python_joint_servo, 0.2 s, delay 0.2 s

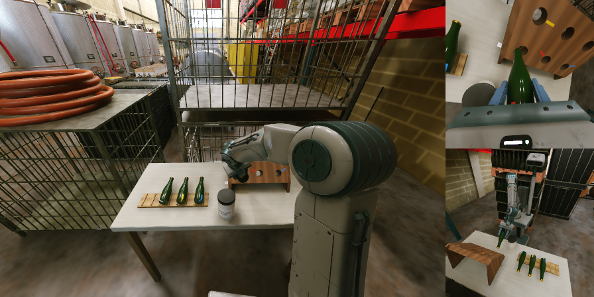R joints -1 17 25 113 -47 40 29, 566 130 1020, 47 -18 -87, 39 -84 38, 50. Torso joints 491. Base. Camera 12 159 1523, 83 8 -55, 10 -100 0
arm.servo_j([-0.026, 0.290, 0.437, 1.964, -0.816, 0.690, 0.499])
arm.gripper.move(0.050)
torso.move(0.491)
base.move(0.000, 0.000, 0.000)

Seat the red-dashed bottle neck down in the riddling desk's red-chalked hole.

arm.servo_j([0.143, 0.277, 0.402, 1.941, -0.738, 0.726, 0.146])
arm.gripper.move(0.036)
